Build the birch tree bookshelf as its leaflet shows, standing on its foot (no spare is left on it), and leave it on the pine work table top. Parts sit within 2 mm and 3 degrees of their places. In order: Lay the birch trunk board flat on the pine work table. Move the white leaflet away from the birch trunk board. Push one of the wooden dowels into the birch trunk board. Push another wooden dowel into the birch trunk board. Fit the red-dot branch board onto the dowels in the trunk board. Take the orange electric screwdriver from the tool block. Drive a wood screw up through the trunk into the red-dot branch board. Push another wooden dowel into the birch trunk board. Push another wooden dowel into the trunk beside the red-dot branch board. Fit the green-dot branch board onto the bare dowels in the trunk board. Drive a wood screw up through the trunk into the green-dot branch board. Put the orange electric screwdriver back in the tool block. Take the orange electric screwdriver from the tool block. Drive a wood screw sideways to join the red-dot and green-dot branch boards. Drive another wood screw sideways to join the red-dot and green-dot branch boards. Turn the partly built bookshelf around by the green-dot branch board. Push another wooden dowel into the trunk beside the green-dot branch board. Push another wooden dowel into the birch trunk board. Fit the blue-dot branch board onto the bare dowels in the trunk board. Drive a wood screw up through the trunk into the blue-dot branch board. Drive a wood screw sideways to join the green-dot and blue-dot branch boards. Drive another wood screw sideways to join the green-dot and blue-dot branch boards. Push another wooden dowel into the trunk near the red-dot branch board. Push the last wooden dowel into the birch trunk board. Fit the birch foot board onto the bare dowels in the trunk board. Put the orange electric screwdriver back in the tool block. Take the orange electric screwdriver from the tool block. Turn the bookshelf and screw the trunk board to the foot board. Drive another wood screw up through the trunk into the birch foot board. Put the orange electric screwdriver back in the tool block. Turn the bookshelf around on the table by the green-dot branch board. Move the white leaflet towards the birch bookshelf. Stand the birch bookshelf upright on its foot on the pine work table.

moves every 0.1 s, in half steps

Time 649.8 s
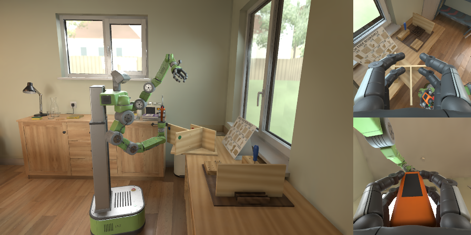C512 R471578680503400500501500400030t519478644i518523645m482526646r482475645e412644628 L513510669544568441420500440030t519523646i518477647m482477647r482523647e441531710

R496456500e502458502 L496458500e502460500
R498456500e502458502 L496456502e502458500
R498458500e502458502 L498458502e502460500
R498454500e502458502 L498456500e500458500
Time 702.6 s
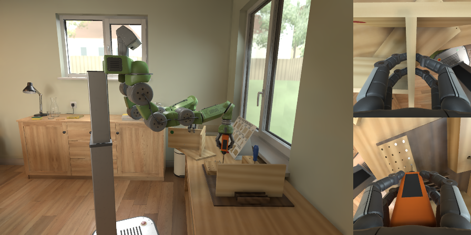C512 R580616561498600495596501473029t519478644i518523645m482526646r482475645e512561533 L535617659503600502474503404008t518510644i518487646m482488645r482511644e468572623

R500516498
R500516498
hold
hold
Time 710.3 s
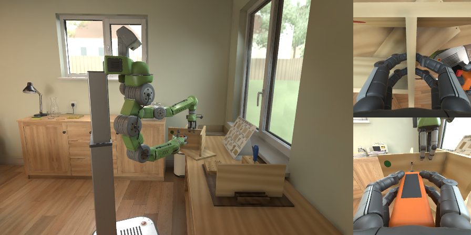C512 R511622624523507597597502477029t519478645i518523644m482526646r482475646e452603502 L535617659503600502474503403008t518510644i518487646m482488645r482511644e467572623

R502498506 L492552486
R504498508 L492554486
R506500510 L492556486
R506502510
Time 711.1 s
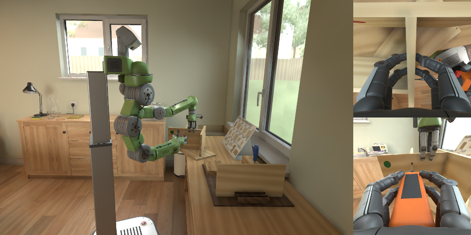C512 R511622625523507597597502477029t519478645i518523644m482526646r482475646e453603503 L535617659503600503474503403008t518510644i518487646m482488645r482511644e468572623

hold
hold
hold
R506500514
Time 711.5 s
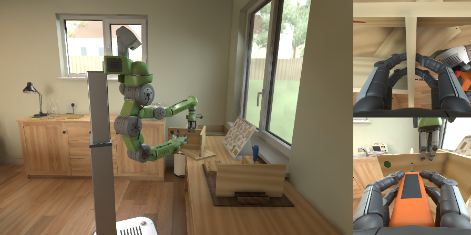C512 R511622625523507597597502477029t519478645i518523644m482526646r482475646e453603504 L535617659503600503474503403008t518510644i518487646m482488645r482511644e468572623

R508500518
R510500522
R510498524i500453471m500449468r500550468
R510498526
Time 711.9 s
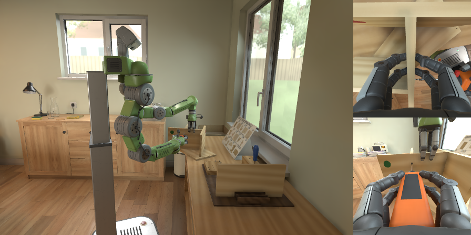C512 R511622626523507597597502477029t519478644i518523644m482526646r482475646e454603504 L535617659503600503474504403008t518510644i518487646m482487645r482511644e468572623

R510498526
R510498528
hold
R510498528
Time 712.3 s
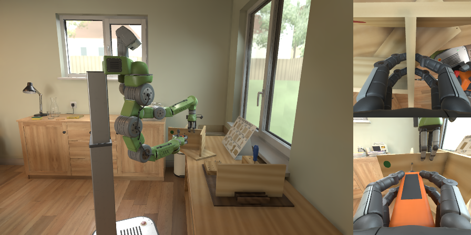C512 R511622626523507597597502477029t519478644i518523644m482526646r482475646e454604504 L535617659503600503474504403008t518510644i518486646m482487645r482511644e468572623

R510498528
R512498530
hold
hold
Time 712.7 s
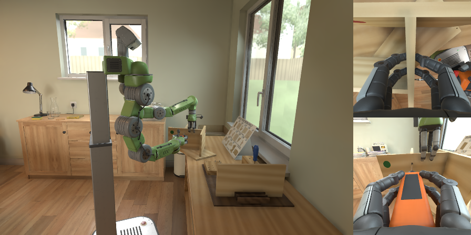C512 R512622627523507597597501477029t519478644i518523644m482526646r482475645e454604505 L535617659503600503474504403008t518510644i518486646m482487645r482510644e468572623

hold
R510498530
hold
hold
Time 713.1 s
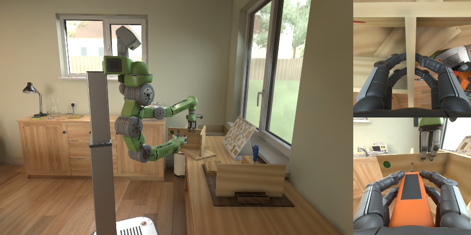C512 R512622627523507597597501477029t519478644i518523644m482526646r482475645e455604505 L535617659503600503474504403008t518510644i518486646m482487645r482510644e468572623

R512498530
hold
hold
R510498530
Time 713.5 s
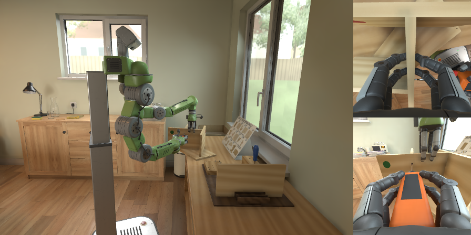C512 R512622627523507597597501477029t519478644i518523644m482526646r482475645e455604505 L535617659503600503474504403008t518510644i518486646m482487645r482511644e468572623

hold
R512498530
hold
hold
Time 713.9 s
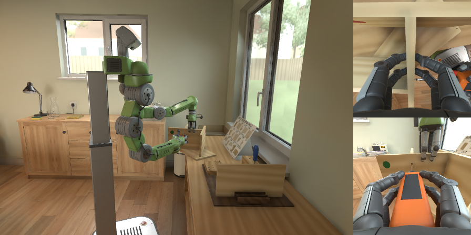C512 R512622628523507597597501477029t519478644i518523644m482526646r482475645e455604506 L535617659503600503474504403008t518510644i518486646m482487645r482511644e468572623

R510498530
hold
R512498530
hold
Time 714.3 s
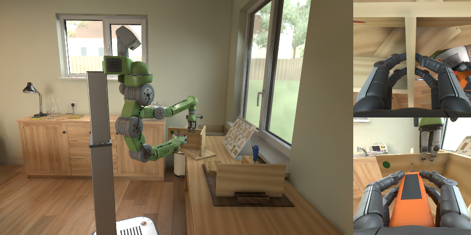C512 R512622628523507597597501477029t519478644i518523644m482526646r482475645e455604506 L535617659503600503474504403008t518510644i518486646m482487645r482510644e468572623

hold
R510498530
R510498530
hold
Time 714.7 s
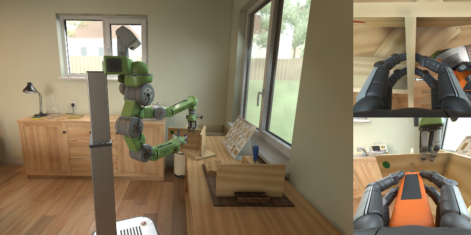C512 R512622628523507597597501477029t519478644i518523644m482526646r482475645e455604506 L535617659503600503474504403008t518510644i518486646m482487645r482511644e468572623

R512498530
hold
hold
R510498530
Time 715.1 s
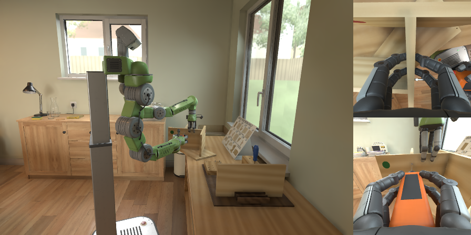C512 R512622629523507597597501477029t519478644i518523644m482526646r482475645e455604506 L535617659503600503474504403008t518510644i518486646m482487645r482511644e468572623

R510498530
hold
R512498530
hold
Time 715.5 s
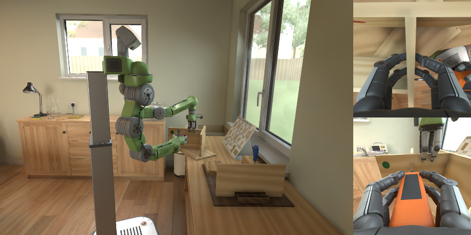C512 R512622629523507597597501477029t519478644i518523644m482526646r482475645e456604507 L535617659503600503474504403008t518510644i518486646m482487645r482510644e468572623

hold
R510498530
R510498530
hold
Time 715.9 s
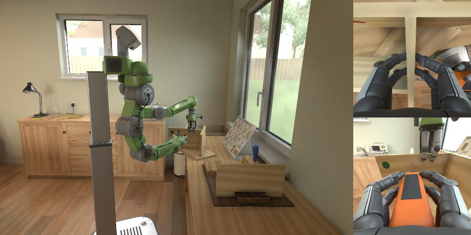C512 R512622629523507597597500477029t519478644i518523644m482526646r482475645e456604507 L535617659503600503474504403008t518510644i518486646m482487645r482510644e468572623

R510498530
hold
R512498530
hold
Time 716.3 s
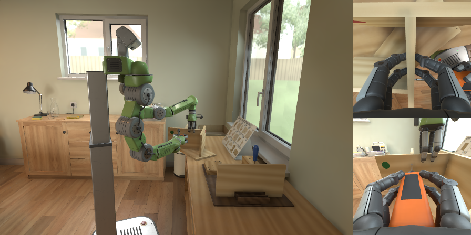C512 R512622630523507597597500477029t519478644i518523644m482526646r482475645e456604507 L535617659503600503474504403008t518510644i518486646m482487645r482510644e468572623

hold
hold
R508498524 L494552488494502506500
R508498520 L494546488
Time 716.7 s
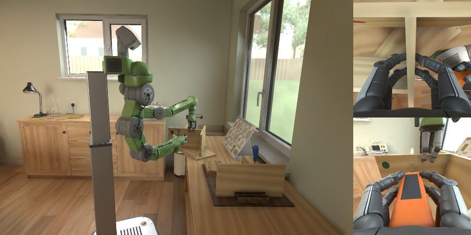C512 R512622630523507597597499477029t518478644i518523644m482526646r482476645e456604507 L535617659503600503474504404008t518510644i518486646m482487645r482511644e468572623

R506500512 L494540490
R504500502 L494532490494502504500
R500500488 L494526492496500502500
R494500474500500504500 L494518494
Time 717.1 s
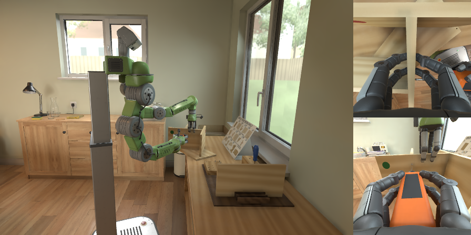C512 R512622628523507597597501477029t519478644i518523644m482526646r482475645e455604506 L535617659503600503474503403008t518511644i518487646m482488645r482511644e467572623

R490506458498498500500 L494512494498502502500
R490510450494496496500 L494504496
R492522444486492490500 L496498496500500500500
R494528444480490484500 L496492496
